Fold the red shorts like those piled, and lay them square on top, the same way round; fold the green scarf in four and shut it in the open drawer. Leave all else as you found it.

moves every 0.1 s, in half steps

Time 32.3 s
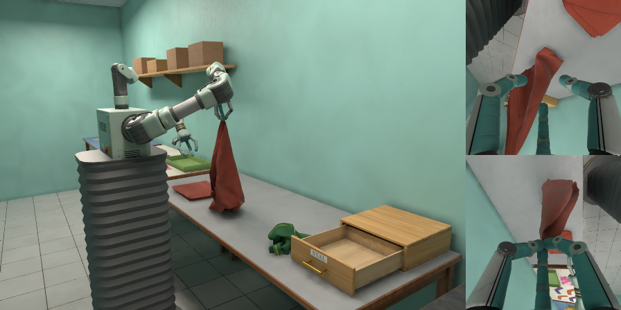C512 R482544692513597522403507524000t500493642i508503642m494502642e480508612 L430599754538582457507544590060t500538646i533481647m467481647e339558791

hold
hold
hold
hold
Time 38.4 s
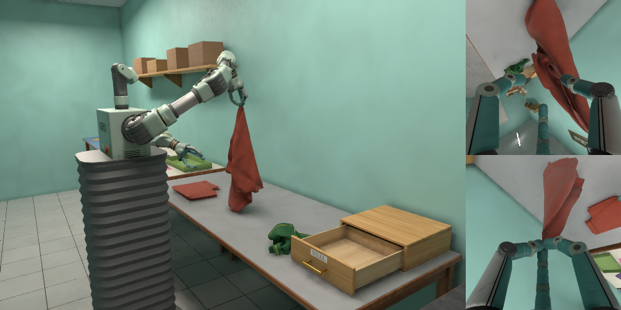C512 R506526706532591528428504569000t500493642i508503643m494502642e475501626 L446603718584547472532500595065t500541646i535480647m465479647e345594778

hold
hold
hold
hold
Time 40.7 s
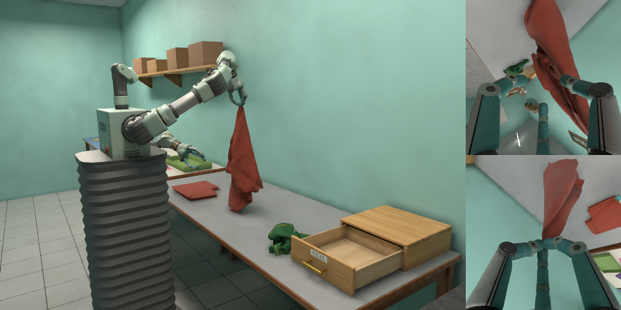C512 R506526706532591528428504569000t500493642i508503643m494502642e475501626 L448604718583547472532500595060t500539646i533481647m467481646e348595777

L542518495t500498500i500501500m501500500
L542518497502500504500i501500500
L542516495i501500501m499500501
L536514497i501499500m499500500
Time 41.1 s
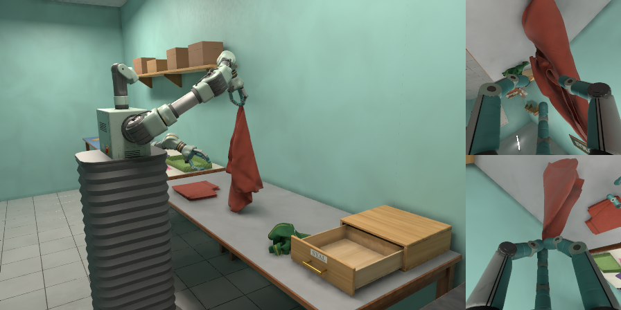C512 R506526706532591528428504569000t500493642i508503643m494502642e475501626 L456607718582549472532500595056t500536646i531482646m469482646e354597776

L528510496
L518506497
hold
hold
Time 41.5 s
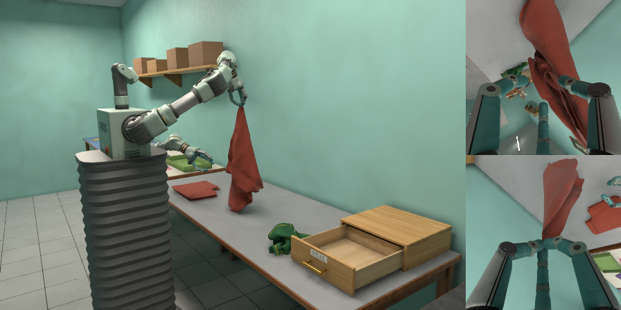C512 R506526706532591528428504569000t500493642i508503643m494502642e475500626 L460609717582549472532500595056t500536646i532482646m469482646e357598774

hold
L498498498
L498498498500500502500
hold
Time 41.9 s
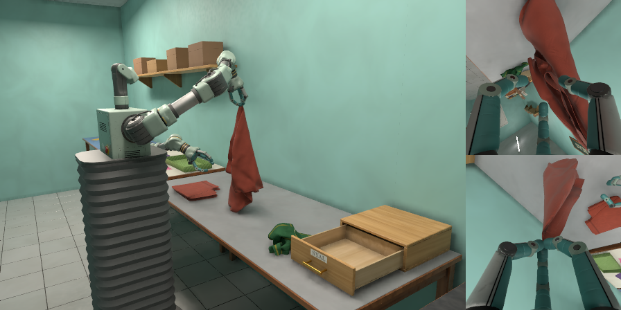C512 R506526706532591528428504569000t500493642i508503643m494502642e475500626 L460609718582550472532500595056t500536646i532482646m469482646e357598774

hold
hold
L510498493
L523498490500500498500t500496499i495503499m505502499
L543498483t500499500i499501500m501500500e545504485
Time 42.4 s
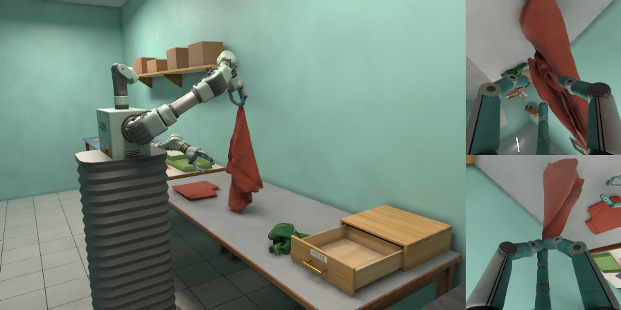C512 R506526706532591528428504569000t500493642i508503643m494502642e475500626 L461609717582550472532501595055t500536646i531482646m469482646e358598774

L558498477500500496500t500495499i494503499m506503499e559506479
L566498475t500501501i501499501m499500501
L568500475500500496500t500496499i495503499m505503499
L564500475500500496500t500501501i501499501m498499501
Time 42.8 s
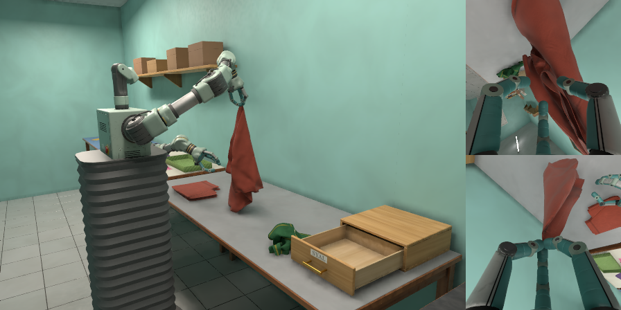C512 R506526706532591528428504569000t500493642i508503643m494502642e475501626 L471609714583549472532500595049t500533646i528484646m472484646e367600770

L558500477
L552502478500500496500t500501501i502499501
L549504480
L545506483
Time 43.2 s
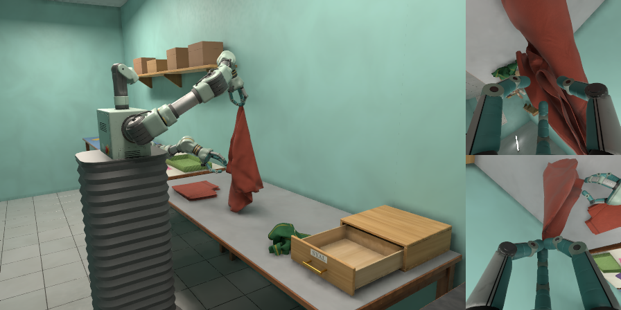C512 R506526706532591528428504569000t500493642i508503643m494502642e475501626 L480610711584547472532500595050t500533647i528483647m471483646e375601766

L543508485
L539512485
L537516485
L533520485e526504478
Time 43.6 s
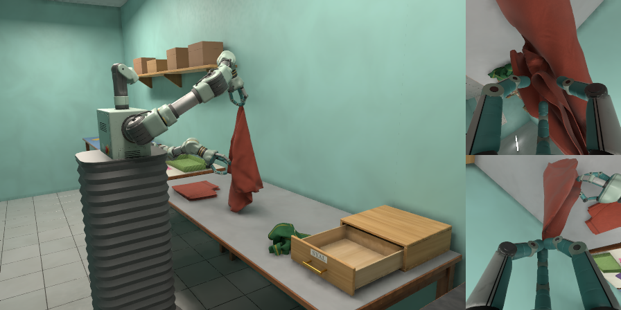C512 R506526706532591528428504569000t500493642i508503643m494502642e475500626 L486612709584547472532500595050t500533647i529483647m471483647e380602762

L529522488e525504480
L521518490
L515516493
hold
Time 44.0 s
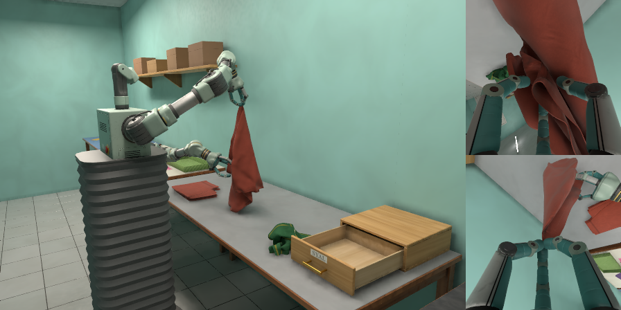C512 R506526706532591528428504569000t500493642i508503643m494502642e475501626 L491616707584547472532500595050t500533647i529483647m471483647e382603759

hold
hold
hold
hold
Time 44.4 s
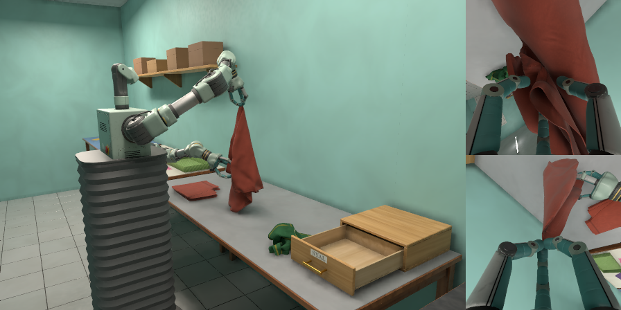C512 R506526706532591528428504569000t500493642i508503643m494502642e475501626 L491616707584547472532500595050t500533647i529483647m471483647e383604759

hold
hold
L496498500
hold
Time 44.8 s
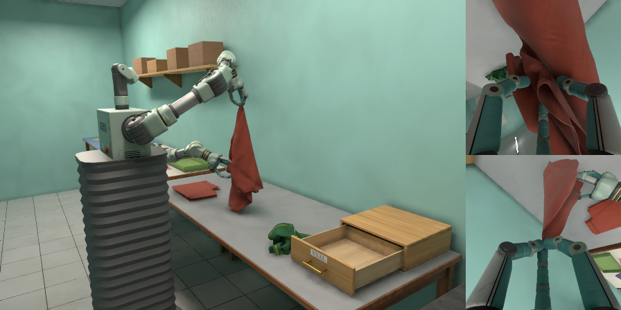C512 R506526706532591528428504569000t500493642i508503643m494502642e475500626 L491616707584547472532500595050t500533647i529483647m471483647e383604759

hold
hold
hold
L498496498
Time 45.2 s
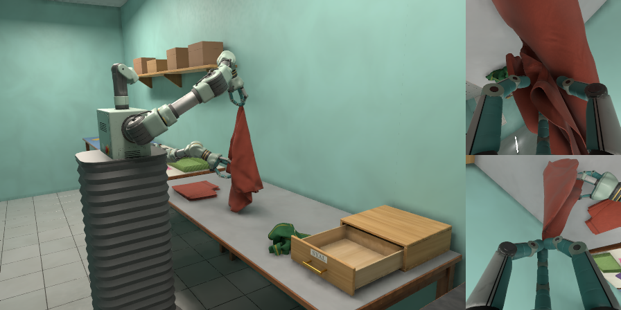C512 R506526706532591528428504569000t500493642i508503643m494502642e475501626 L491616707584547472532500595050t500533647i529483647m471483647e382604759

hold
hold
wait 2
Lt500497500i498501500m502501500
Lt500495499i495503499m505503499
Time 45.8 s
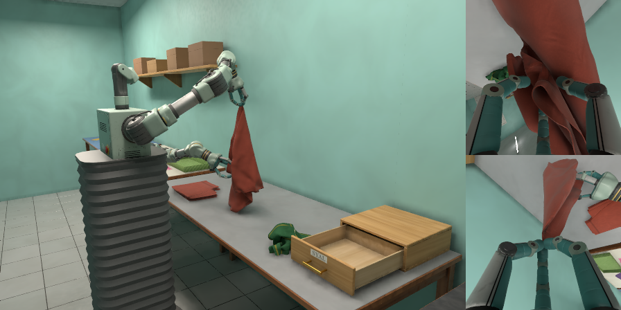C512 R506526706532591528428504569000t500493642i508503643m494502642e475501626 L491616707584547472532500595048t500532647i528484647m472484647e383604759

Lt500498500i499501500m501501500
Lt500495498i494503498m506503498
Lt500498500i499501500m501501500
Li498501500m502501500
Lt500492498i490506497m510506497
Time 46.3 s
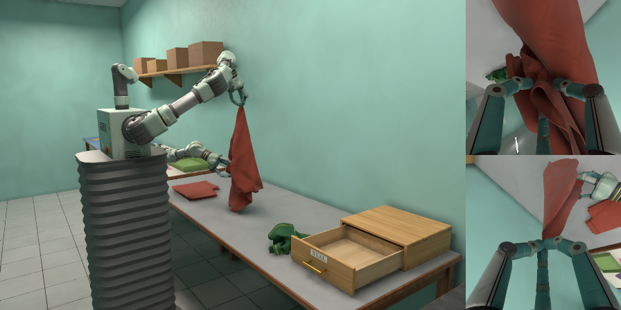C512 R506526706532591528428504569000t500493642i508503643m494502642e475501626 L491616707584547472532500595039t500527646i524486646m476486646e383604759

Lt500501500i500500501m500500501
Lt500492498i491505497m509505497
Lt500485494i482510491m518510491
Lt500474487i470517480m530517480
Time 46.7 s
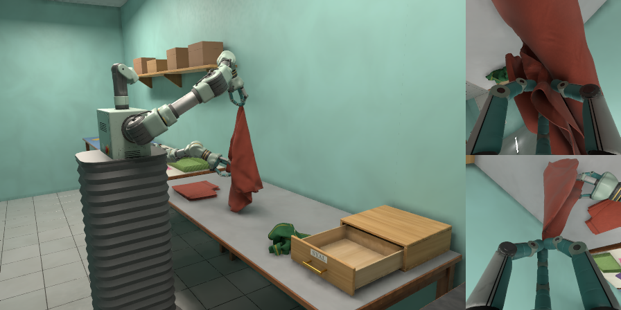C512 R506526706532591528428504569000t500493642i508503643m494502642e475501626 L491616707584547472532500595020t500519644i515491643m485491643e383604759

Lt500474485i470518476m530517477
Lt500481489i477513482m522513483
Lt500481489i477513482m523513483
Lt500481489m523513482
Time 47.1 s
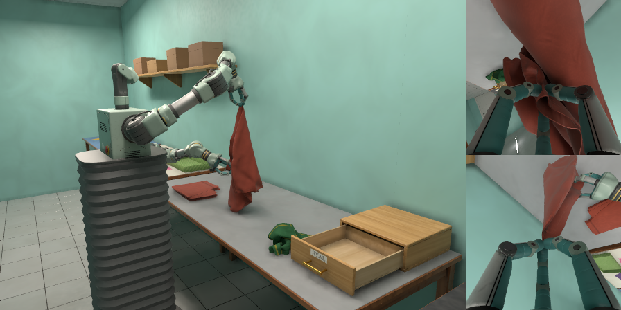C512 R506526706532591528428504569000t500493642i508503643m494502642e475501626 L491616707584547472532500595002t500511641i507496640m493496639e383604759

Lt500479487i475514479m525514480
Lt500477486i474515478m526515479
hold
Lt500476485i473516477m527515478
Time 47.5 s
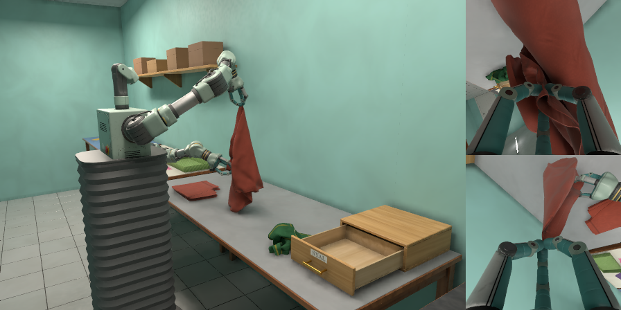C512 R506526706532591528428504569000t500493642i508503643m494502642e475501626 L491616707584547472532500595001t500510643i506496641m493496641e383604759

Lt500476483i473516475m528516476
hold
Lt500476483i472517474m528517475
hold
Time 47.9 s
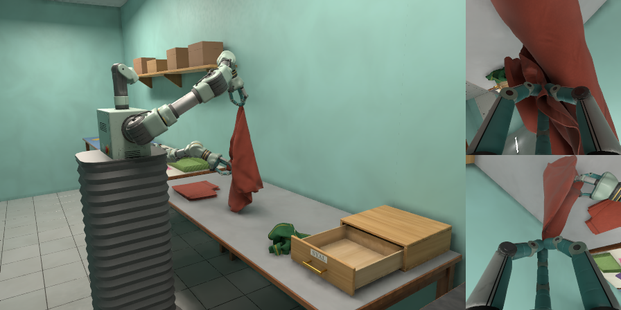C512 R506526706532591528428504569000t500493642i508503643m494502642e475501626 L491616707584547472532500595001t500510643i506495642m493495642e383604759

hold
hold
hold
hold
R496496494 L490488505504500502500
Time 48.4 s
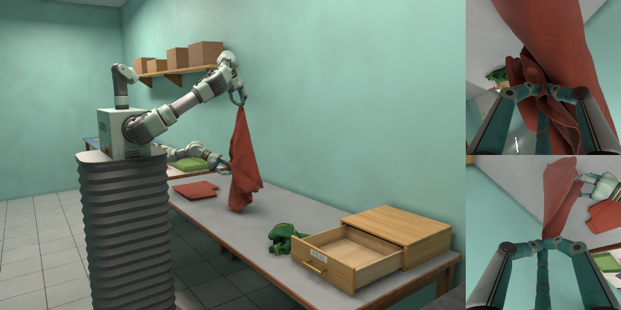C512 R506526706532591528428504569000t500493642i508503643m494502642e475501626 L491616707584547472532500595001t500510643i506496642m493495642e383604759

R495494490500498500500 L483478513508502505500
R497492482498496500500 L474464524515502509500
R496490478496494500500 L464452531519504513500
R498490474496494500500 L461444535521504512500
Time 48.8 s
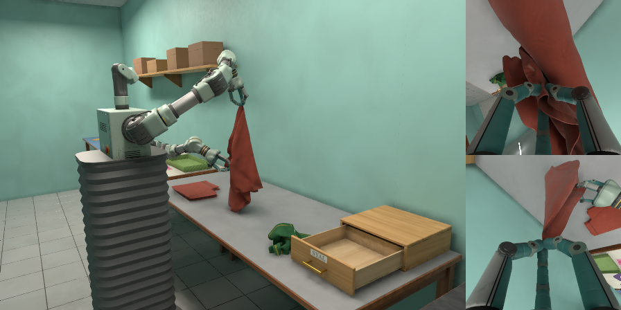C512 R506526704531591527427504568000t500493642i508503643m494502642e475500624 L488612711581553474533494594001t500510643i506495642m493495642e383599763

R498488472494494500500 L457440537523506514500
R498488470494494500500 L457438537523506514500
R498488470494494498500 L459436537525506516500e508406550
R498490470496494498500 L459436535525506516500e509404543
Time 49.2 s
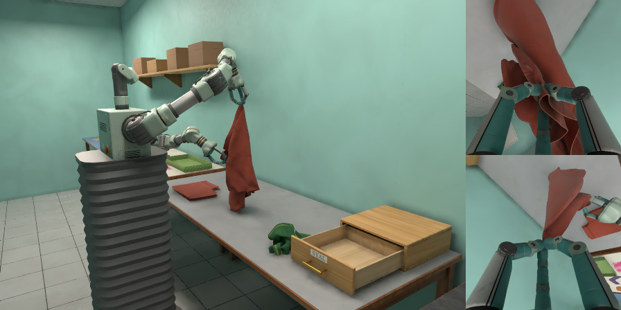C512 R506525700530592526425507565000t500493642i508503643m494502642e474499622 L481603717576561479537485592001t500510643i506495642m493495642e383586771

R498490470496494500500 L460436533525506516500e511404537
R498490470496494500500 L462436533523506516500e508408531
R498490470494494500500 L464434531523506516500e508410527
R496490468494494500500 L466434529523504516500e512408521
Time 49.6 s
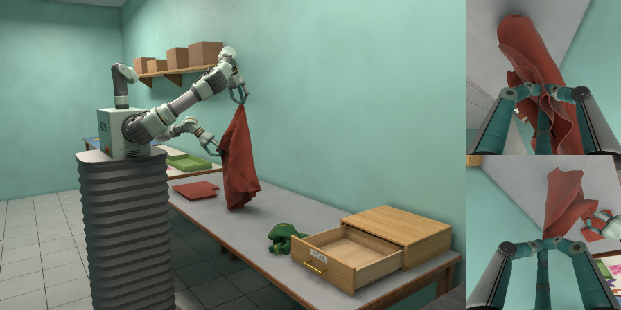C512 R506524695529593524423508563000t500493642i508503643m494502642e474498618 L476594723570570485541477588001t500510643i506495642m493495642e384572777

R496490468494494500500 L468432527525504516500
R498490468494494500500 L470432524525504514500
R498488468494492500500 L472432524525506516500
R498488468 L474430522523506516500
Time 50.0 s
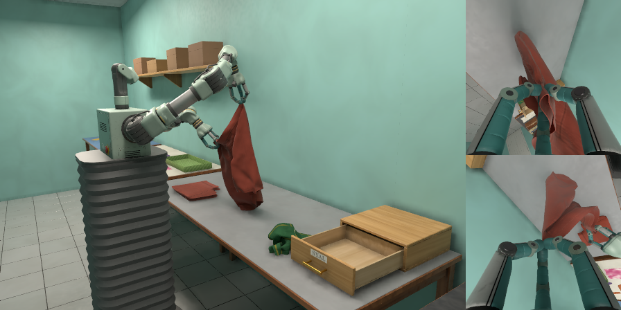C512 R506523691528593522420510560000t500493642i508503643m494502642e474497615 L471584727564577493545469584001t500510643i506495642m493496642e386558779

R498488470496494498500 L475430520523506516500
R498490470494492498500 L477430516521506514500
R498490470494492498500 L479428514519506515500
R498490468494490500500 L481428513515506515500
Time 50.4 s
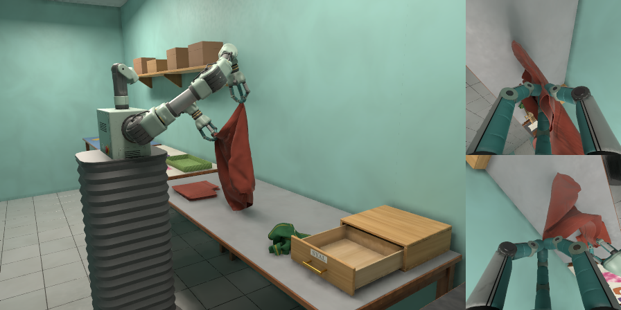C512 R507522687528594521418511557000t500493642i508503643m494502642e474496612 L468575730558581500550464579001t500510643i506495642m493496642e387544779

R498490468494490500500 L483428513513506515500
R497490466494488500500 L485426513511508515500
R498490468494488500500 L485426511509508515500
R498490468494488498500 L485424511509508515500
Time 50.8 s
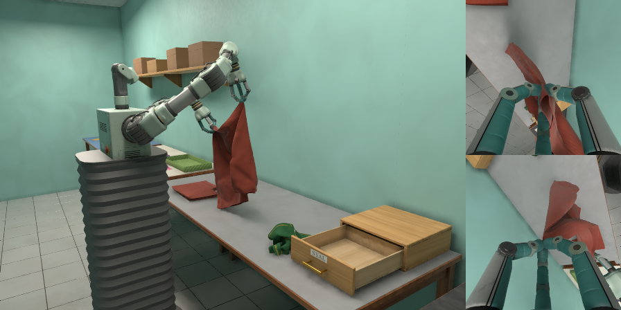C512 R507521682526595520415513551000t500493642i508503643m494502642e473495609 L466563732551586503557464574001t500510643i506495642m493496641e388533778

R498490468494488498500 L483424511509508515500
R497490466494488498500 L483424511509508515500
R497490466494488500500 L485422511507508515500
R497490466494488500500 L485422511507508515500
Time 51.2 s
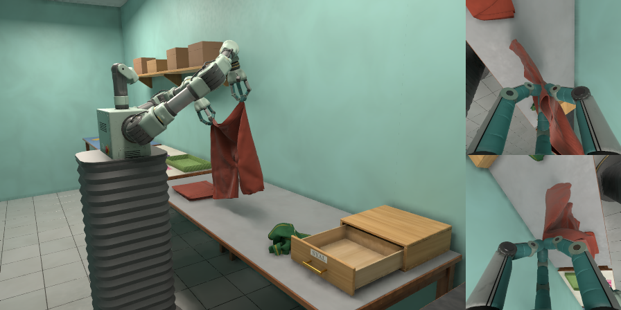C512 R507520677525595518412515545000t500493642i508503643m494502642e472494605 L464553734544589505562465570001t500510643i506495642m493496641e388522775

R497490466494488500500 L487420509507506515500
R497490466494488500500 L487420509509506515500
R495490466494486498500 L488420507509506515500
R497490466494486498500 L488420507509508515500
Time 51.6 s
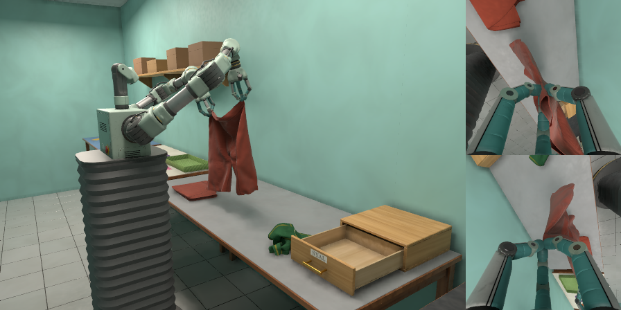C512 R507519672524596517409516538000t500493642i508503643m494502642e472493602 L462540736536593508568468566001t500510643i506495642m493496641e387511771

R497490466494488498500 L490418507509508515500
R497490466494488500500 L490416505509508513500
R495490466494488500500 L492416505509508513500
R497490466494488500500 L492416503509508513500
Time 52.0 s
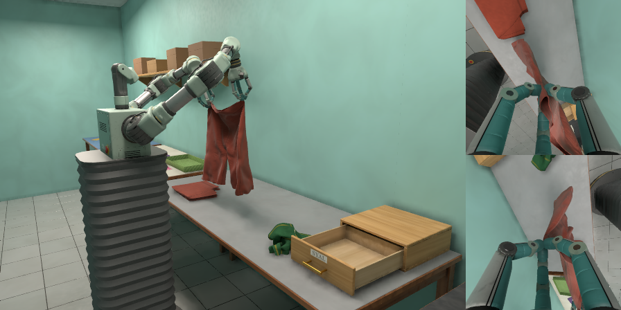C512 R507518667523596516407517532000t500493642i508503643m494502642e471492599 L461530737530595511572470562001t500510643i506495642m493496641e387500764

R497490466494488500500 L494418502507508515500
R498492470496490500500 L494428500507506513500
R496494476496492500500 L496440500505504510500
L496460500504502506500
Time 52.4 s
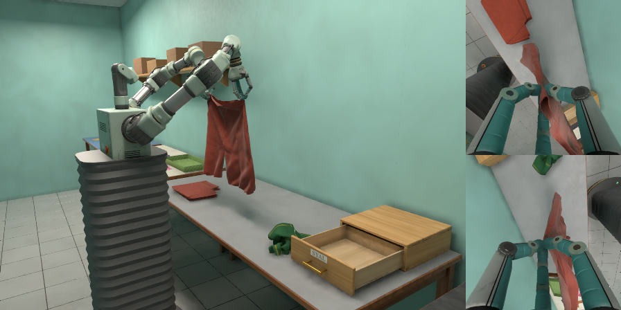C512 R507517662522597514405518526000t500493642i508503643m494502642e470491595 L461518737523596513577474558001t500510643i506495642m493496641e387490756

R495494492498496498500
hold
R496496500
hold
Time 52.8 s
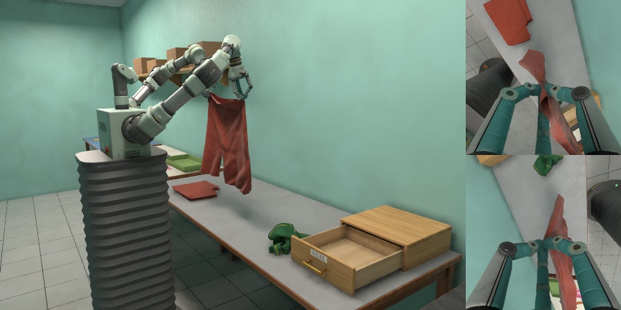C512 R507517661522597514405518525000t500493642i508503643m494502642e469491595 L461516737522597514577474558001t500510643i506495642m493496641e388488753

hold
hold
hold
hold
